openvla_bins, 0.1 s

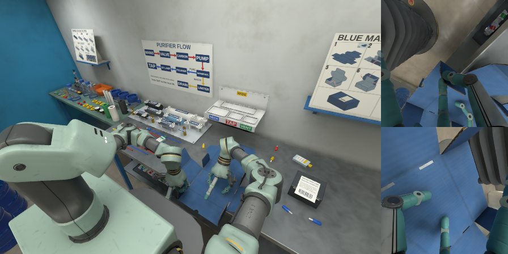R 124 313 844, -21 95 22, -98 -22 -1, 114, tips 0 -37 142, 97 56 127, -38 23 142. L -57 303 818, 8 80 60, -54 -47 70, 69, tips 0 4 144, 98 -57 127, -7 -8 140. Base. Camera 784, -8 -80 -59

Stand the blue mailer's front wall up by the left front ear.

128 128 128 128 128 128 224 128 128 128 128 128 128 128 128 128 130 124 129 128 128 128 121 128 128 128 128 128 128 128 128 128 128 128 128
